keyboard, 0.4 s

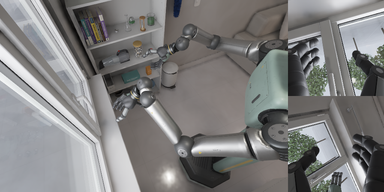R 0 651 724, -82 57 7, 55 82 -14, 73, tips 0 -46 145, 23 44 147, 0 44 147, -23 44 147. L -181 706 373, -67 68 -30, 17 -25 -95, 73, tips 0 46 145, 23 -45 146, 0 -45 147, -23 -44 146. Camera 1955, -4 82 56, 100 5 0

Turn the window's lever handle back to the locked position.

esc
